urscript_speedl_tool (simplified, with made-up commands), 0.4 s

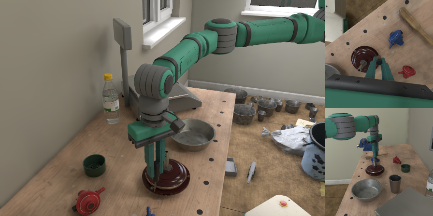R -17 510 535, 0 100 0, -85 0 -53, 17. Camera 637, 0 50 87, 100 -1 0

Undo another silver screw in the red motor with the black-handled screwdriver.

speedl(in_tool([-0.025, -0.008, 0.000, 0.01, 0.00, -2.01]), a=5)
rq_move(239)
